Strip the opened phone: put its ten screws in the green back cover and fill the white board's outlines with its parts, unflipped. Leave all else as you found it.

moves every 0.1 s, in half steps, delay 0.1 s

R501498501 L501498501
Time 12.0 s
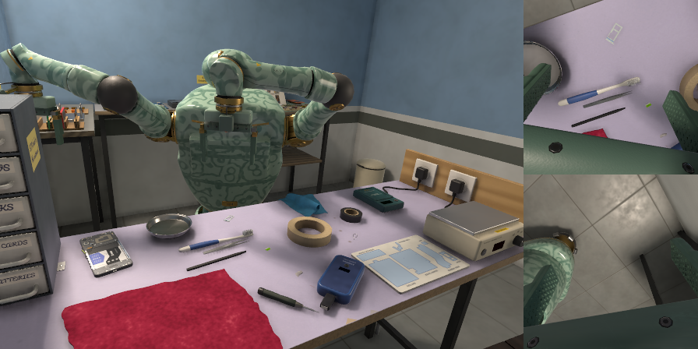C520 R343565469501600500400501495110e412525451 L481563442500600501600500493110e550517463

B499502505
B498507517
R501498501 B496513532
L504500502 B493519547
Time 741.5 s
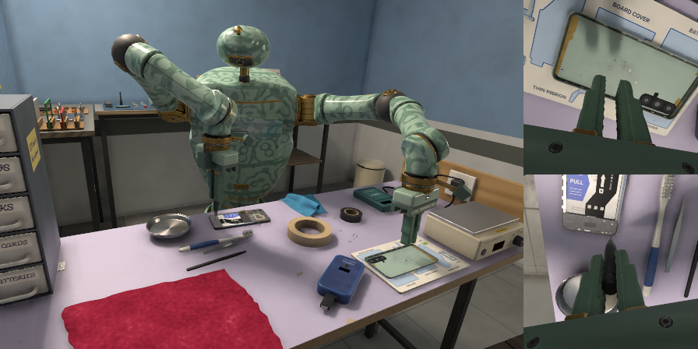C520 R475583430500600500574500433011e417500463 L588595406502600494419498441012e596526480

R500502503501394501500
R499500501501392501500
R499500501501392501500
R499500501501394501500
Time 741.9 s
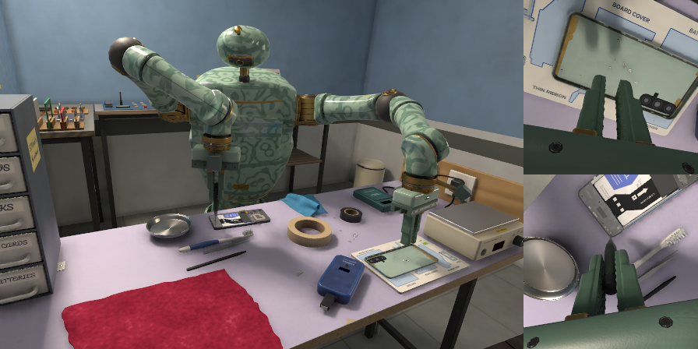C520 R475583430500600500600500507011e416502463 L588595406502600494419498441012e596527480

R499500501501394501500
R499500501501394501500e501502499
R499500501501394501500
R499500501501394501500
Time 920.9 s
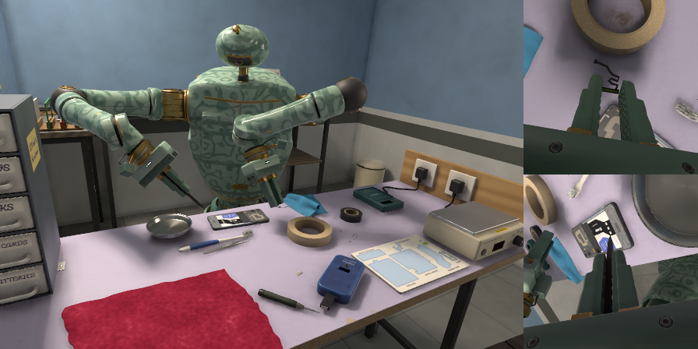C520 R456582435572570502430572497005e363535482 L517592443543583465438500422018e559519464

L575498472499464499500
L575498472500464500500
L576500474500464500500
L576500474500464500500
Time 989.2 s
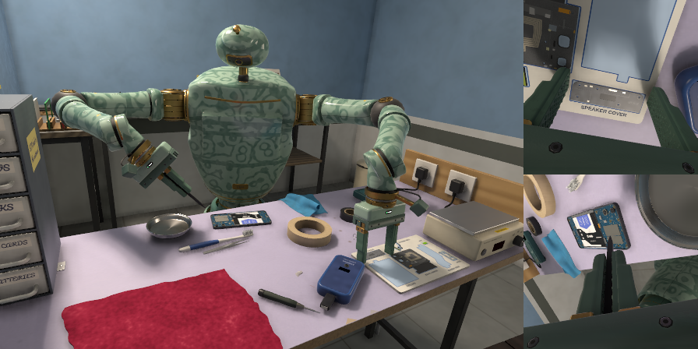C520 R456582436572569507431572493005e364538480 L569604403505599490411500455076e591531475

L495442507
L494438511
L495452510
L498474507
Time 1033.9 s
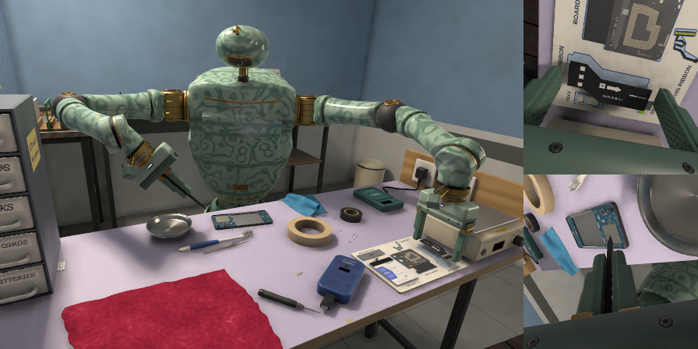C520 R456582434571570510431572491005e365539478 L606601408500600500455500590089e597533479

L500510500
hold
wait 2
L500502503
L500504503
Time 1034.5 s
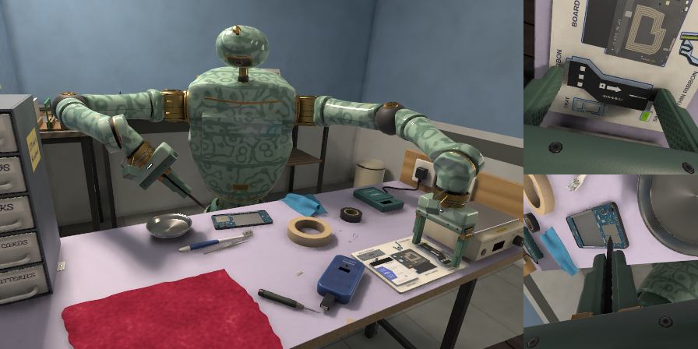C520 R456582434571570510431572491005e365539478 L606603408500600500455500589089e597535479

L501506501
L500506500
L500506500
L501498501
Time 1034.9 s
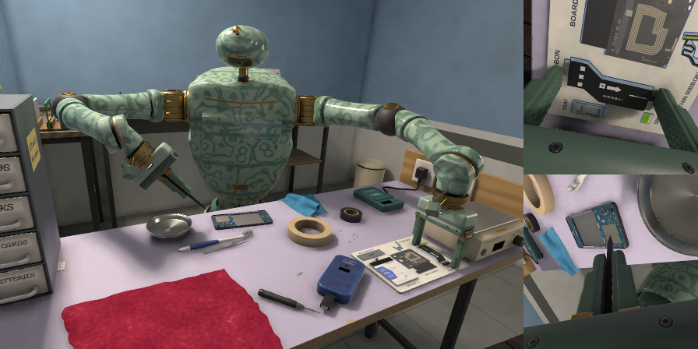C520 R456582434571570510431572491005e365539478 L606604408500600501455499589089e597536479

L501498501
hold
hold
hold
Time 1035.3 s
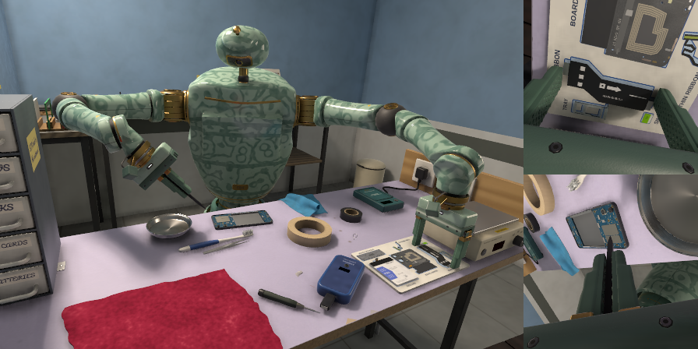C520 R456582434571570510431572491005e365539478 L606604408500600500455500589089e597536479

hold
L499498501500500500510
L499498501500500500507
hold
hold
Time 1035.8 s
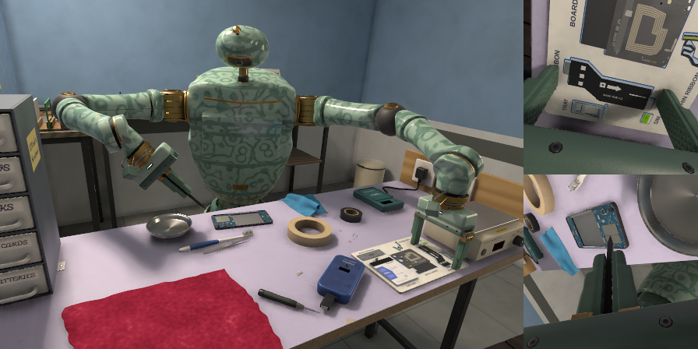C520 R456582434571570510431572491005e365539478 L606604408500600501455499589096e597536479

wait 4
L503470503
L507444505
L508438506
L508452506
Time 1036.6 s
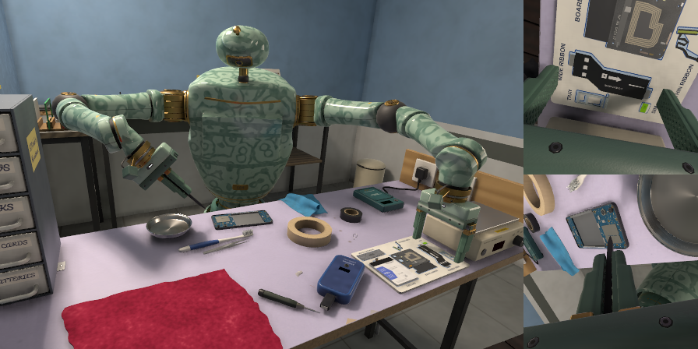C520 R456582434571570510431572491005e365539478 L606598408500600500455500589096e598533480

L504472504
hold
hold
hold
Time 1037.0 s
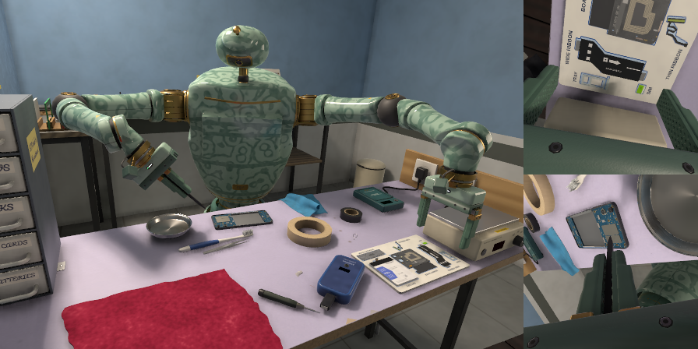C520 R456582434571570510431572491005e365539478 L607591409500600500455499589096e598529481

L477498499499500499494
L452498498
L429496497
L417494495
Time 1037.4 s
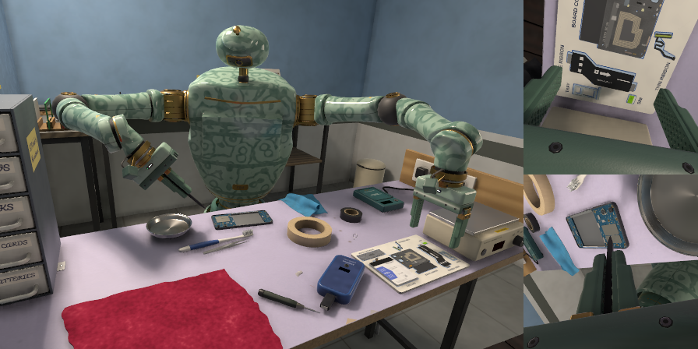C520 R456582434571570510431572491005e365539478 L601591409501600500455500589090e598529481

L414496495499500501500
L418496496
L436496498
L456498499
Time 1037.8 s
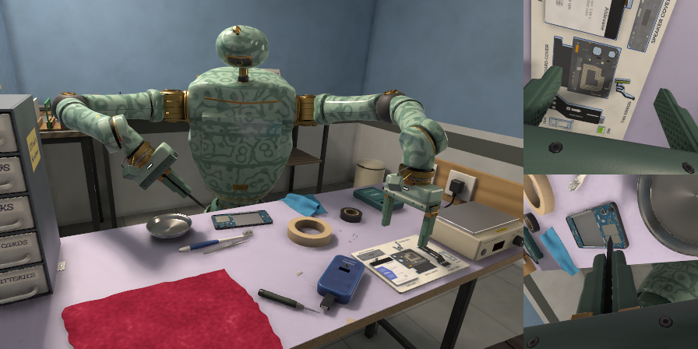C520 R456582434571570510431572491005e365539478 L583591408501600499455501589090e596527480

L479498500
hold
L500498500
hold
R501498501501504501500 L496498504499502501460
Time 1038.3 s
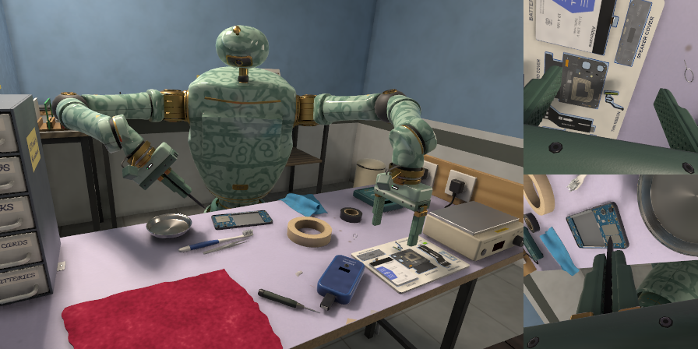C520 R456582434571570510431572491005e365539478 L579591408500600499455501589090e595526478

R515498502504520510500 L475488514497508508460
R531494507508540517500 L451474526494514514460
R543490509513558523500 L430464534491520519481
R549490512519568526500 L419460542492524524500
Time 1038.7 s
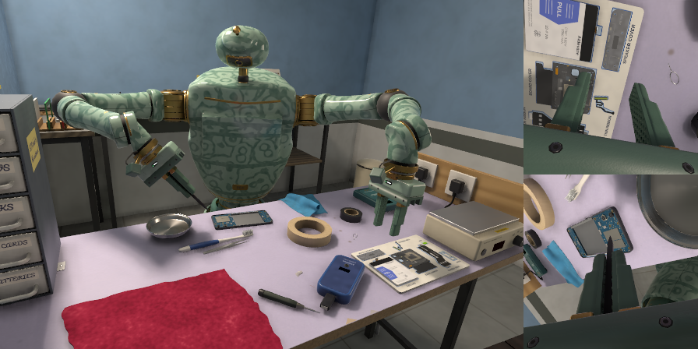C520 R460582434567574502426567505005e366537477 L573588410495600497460501592039e598525481

R555490512526574525500 L412458545492528527500
R556488514529576523500 L409456548492528529500
R557488518533578519500e581444453 L404462549493528536500
R560488521536578513500 L398470552494530546500
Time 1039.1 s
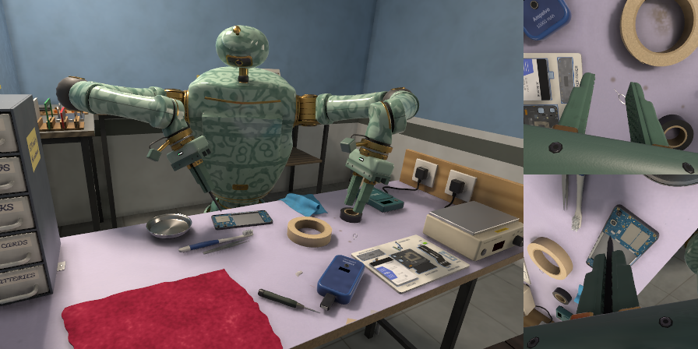C520 R472580437548587486431547555005e378526468 L555579420475597494478501598031e604525488

R563488521538576506500 L394480553496530561500
R566488521540576499500 L393488554497530571500
R566486521539576492500 L397488556499530574500e514566509
R564484523535570487500 L404486555502530571500e503564500
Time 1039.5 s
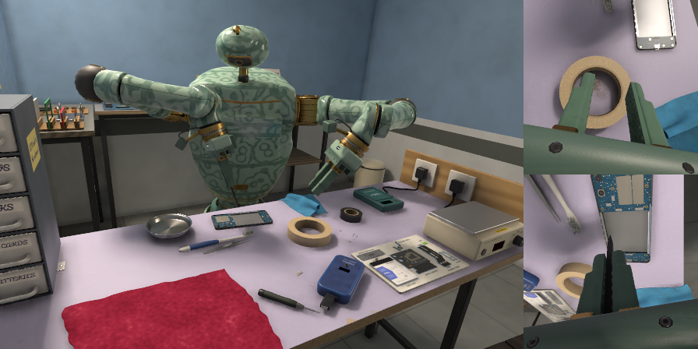C520 R486577441535593489473521594005e396519459 L532575432437578500501500600031e608535491

R553486517526556487500 L421488544504524558500
R539490513516540488500 L445490531507516543500
R521494508509522492500 L471494518503508524500
L488498508
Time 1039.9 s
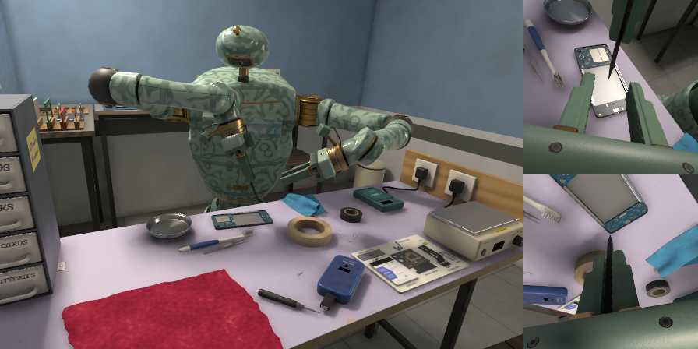C520 R497575444539592492516501599005e405521456 L515572442412545516518500598031e608546491

hold
hold
L500500500
hold
hold
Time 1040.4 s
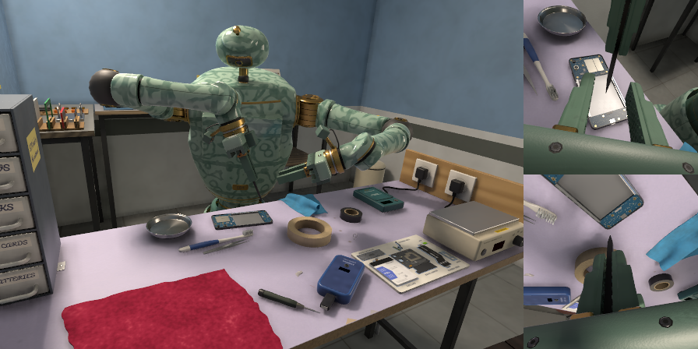C520 R498575445540591493519500598005e405521456 L514572443410541517519501598031e608548491

L499500501
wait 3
L477510505
L454520509
L444524510500502500500
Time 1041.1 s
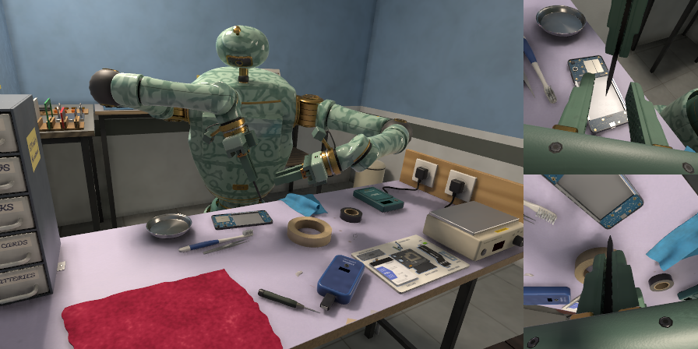C520 R498575445540591492519500598005e405521456 L510574443410541517519500598031e607548490

L446524512
L451522512
L460516509
L477508505
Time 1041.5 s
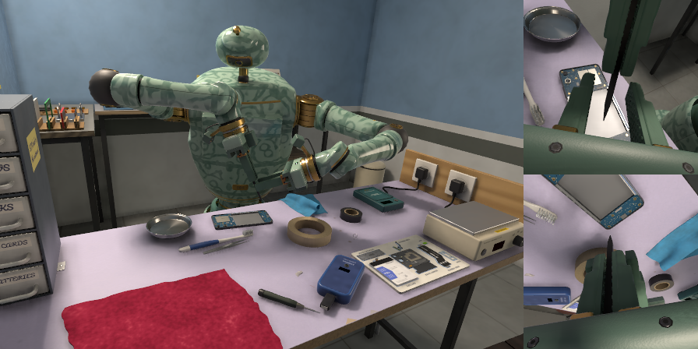C520 R498575445540591492519500598005e405521456 L499579446411541518520500598031e603552485

hold
hold
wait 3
L500498503
hold
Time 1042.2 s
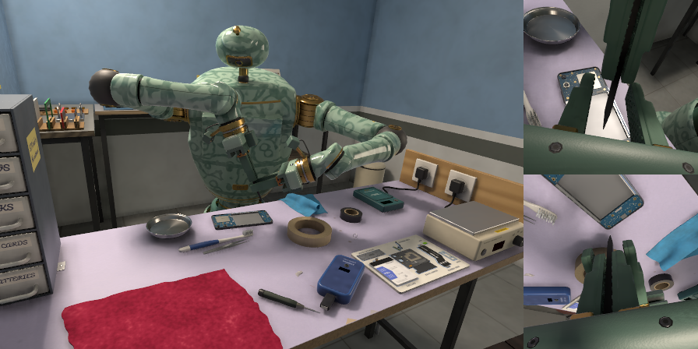C520 R498575445540591492519500598005e405521456 L498580446411541518520500598031e601553484

hold
hold
L500498500500500500497
hold
L499498501500500500497
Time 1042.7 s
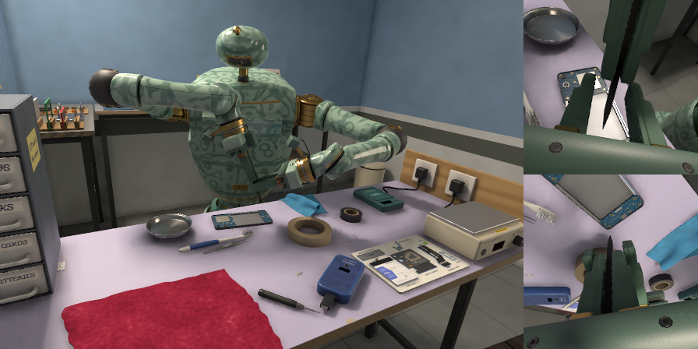C520 R498575445540591492519500598005e405521456 L498580446411541518520500598028e601553484

L500500503500500500497
L500500503500500500497
L500498500500500500497
L500498500500500500497
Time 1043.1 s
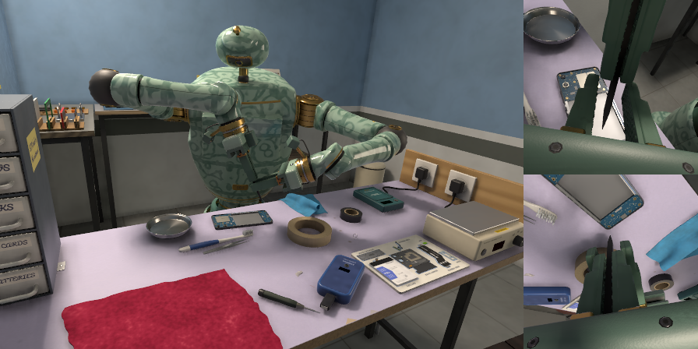C520 R498575445540591492519500598005e405521456 L498580446411541518520500598022e602553484

L499498501500500500497
L500500503500500500497
L501500501500500500497
L500498500500500500497
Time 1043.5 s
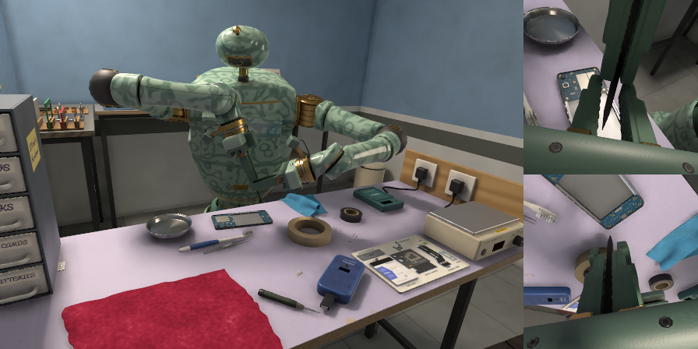C520 R498575445540591492519500598005e405521456 L498580446411541518520500598016e601553484

L499498501500500500497
L499498501500500500497
L501500501500500500497
L501498501500500500497
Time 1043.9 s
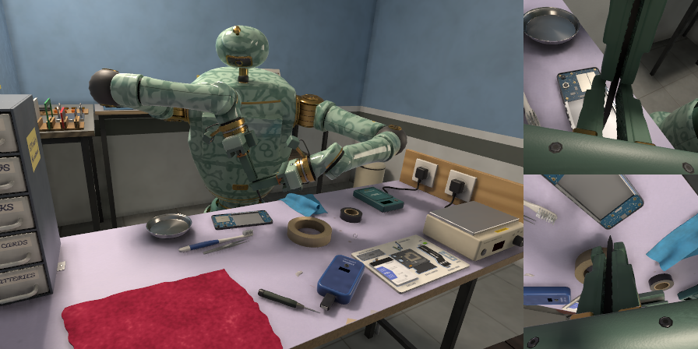C520 R498575445540591492519500598005e405521456 L497580446411541518520500598010e601553484

hold
L499498501500500500497
hold
hold
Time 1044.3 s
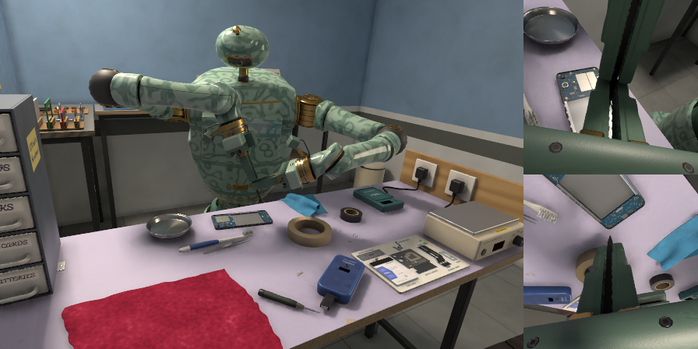C520 R498575444540591492520500598005e405521456 L498579446411541518520500598005e601553484

hold
hold
L500500500499500501507
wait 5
R500498503501500499519
hold
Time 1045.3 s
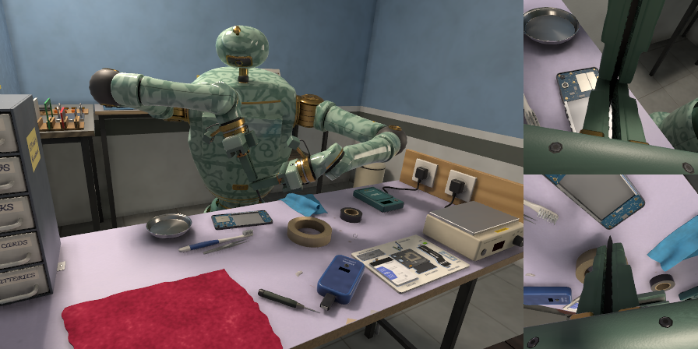C520 R498575444540591492520500598005e405521456 L498580446410541518520500598005e601553484

hold
hold
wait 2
R499492501
R491480502
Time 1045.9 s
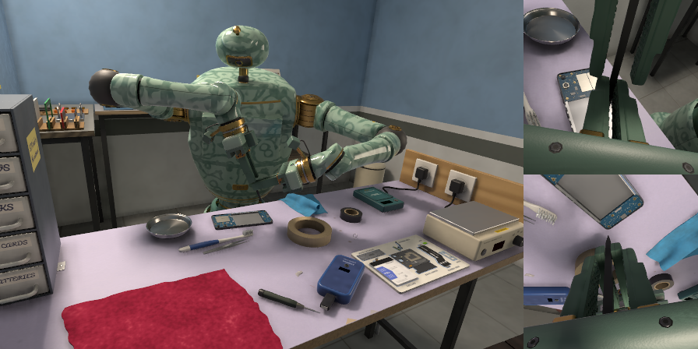C520 R498575445540591493519499598024e405521456 L498580446410540518520500598005e601553484

R483460505
R474442507
R477446505
R489474502
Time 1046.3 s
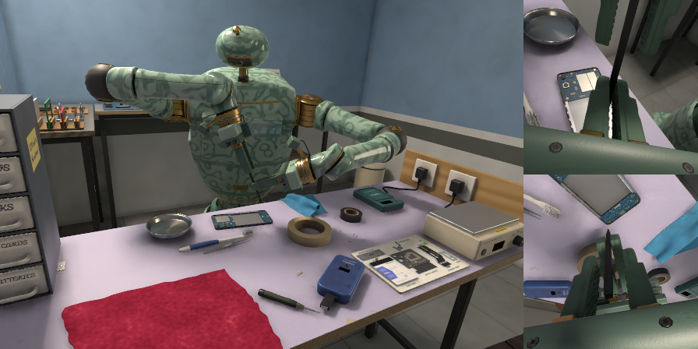C520 R495567445540591492520500598024e401517458 L498580446410540518520500598005e601553484

R497494500
hold
hold
R480500510500478506500
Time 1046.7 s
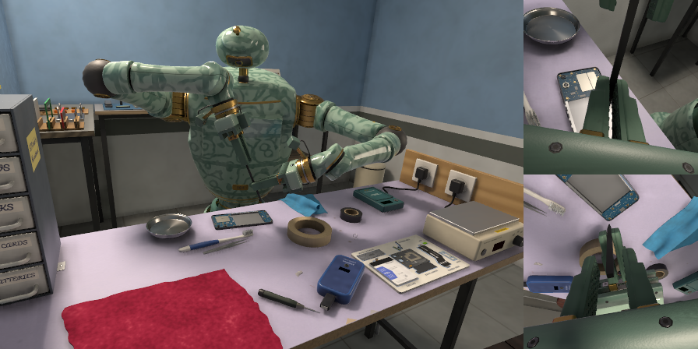C520 R493563445540591493519499598024e400516459 L498580446410540518520500598005e602553484

R458500519499454511500
R439502525498436515500 L499498501
R429502529498426518500 L499498499499498496500
R426502529496420520500 L498498489497492481500e495460488
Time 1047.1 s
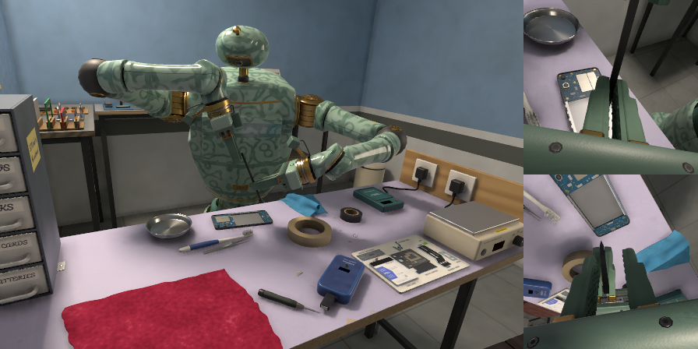C520 R485564449534594503490501599024e396516461 L498580446410540518520500598005e601553484

R425500528495420518500 L494498478496486463500
R422500528491420517500 L493496469495482447500
R422502525488420516500 L493496463496478436500
R424500523485420513500 L496494460496476430500
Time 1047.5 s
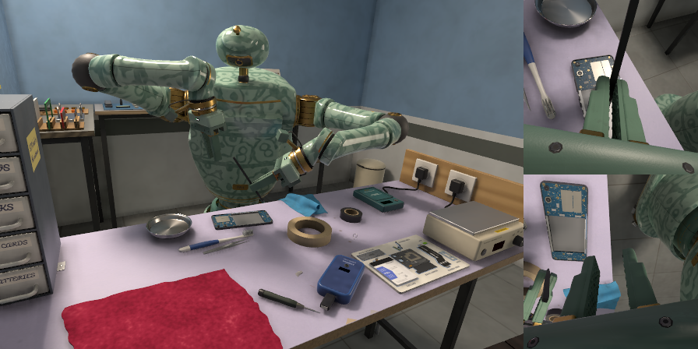C520 R469564455517598514435501576024e390512465 L496580441422562509511499599005e598540479

R425500522485420511500e462478535 L499492457499474431500
R427500521484420509500e456480540 L493496447504470436500
R433500518484426506500 L486504434505466444500
R448500515487442504500 L477512424508464458500
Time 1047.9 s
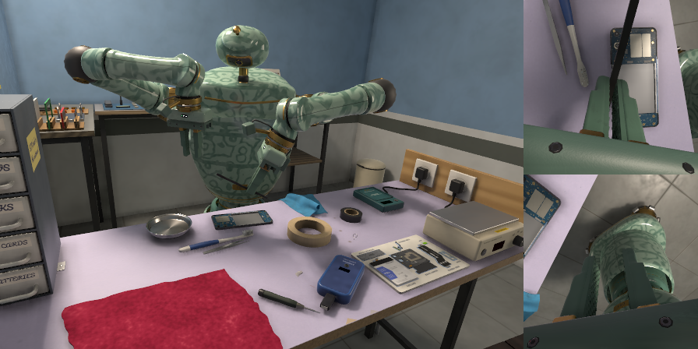C520 R453564460503600507403501525024e382508472 L496579431462592498491499600005e578517470

R464500511491458502500 L471518418508462471500
R481500506496478501500 L471522415507462478500
L471524421507464480500
L476528438506472483500
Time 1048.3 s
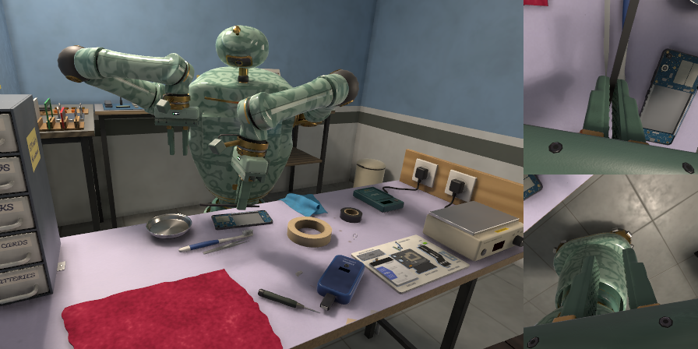C520 R445565463500600500400500493024e375509478 L490583413488599496464499593005e550515464

R501498501500500500500 L481536455506478489500
R501498501 L485538465505484493500
L490540480503490494500
L495540494
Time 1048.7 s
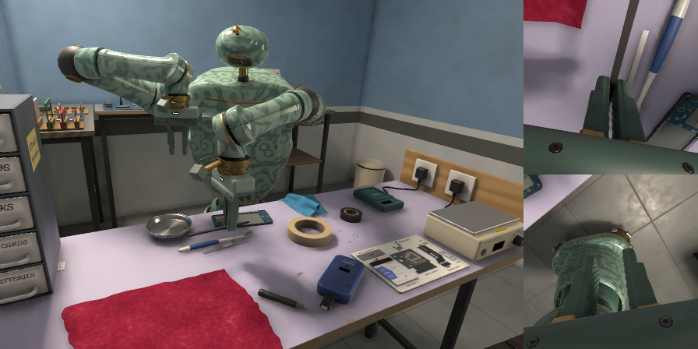C520 R445565463500600500400500492024e375509478 L486589402499600499447500585005e526528463

L499528501
hold
hold
hold
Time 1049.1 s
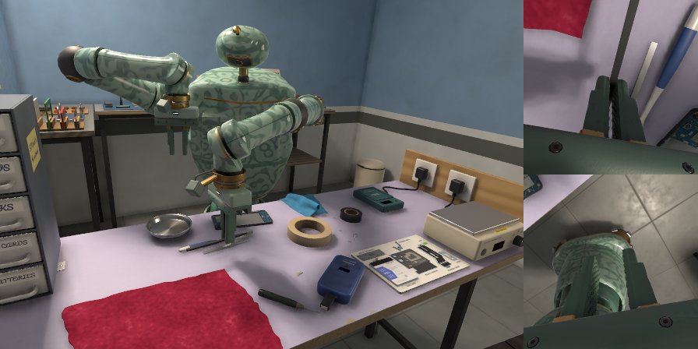C520 R445565463500600500400500492024e375509478 L485595401500600500446500584005e522534463

L499518501
L500534500
L500536500
L501526501
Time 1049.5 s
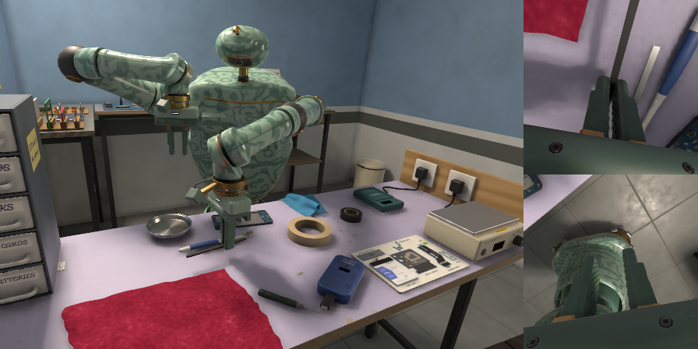C520 R445565463500600500400500493024e375509478 L485600401500600500446500584005e521536463

L500514503
hold
hold
hold
L501500501
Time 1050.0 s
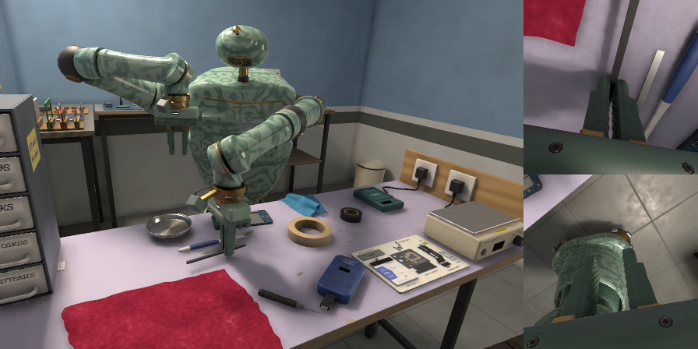C520 R445565463500600500400500493024e375509478 L485602401500600500446500584005e521538463

L500504500
L500508500
L500508503
L500508503
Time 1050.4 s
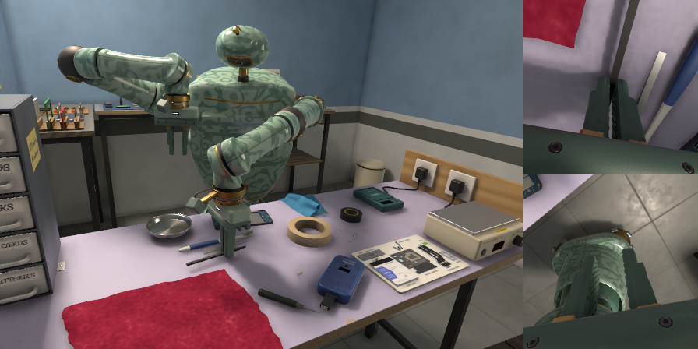C520 R445565463500600500400500493024e375509478 L485604401500600500446500584005e521539463

L500508500
L500508500
L500508500
L500498500
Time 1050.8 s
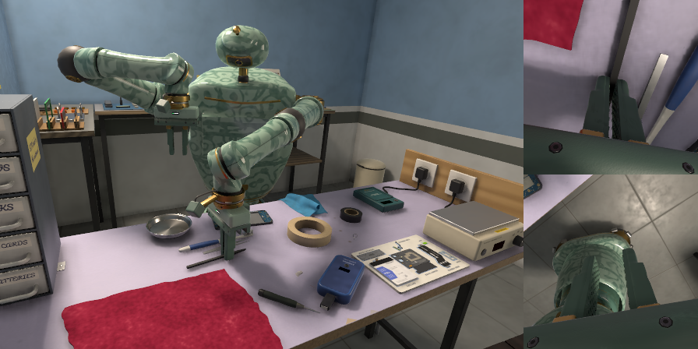C520 R445565463500600500400500493024e375509478 L485605401500600500446500584005e521541463

hold
hold
L501498501
hold
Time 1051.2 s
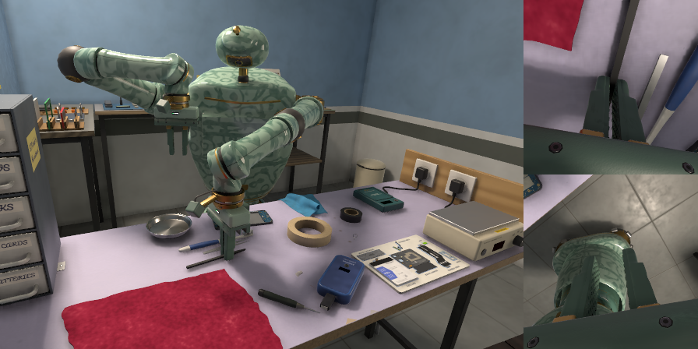C520 R445565463500600500400500493024e375509478 L485605401500600500446500584005e520541464

hold
L499498501500500500521
hold
L501500501
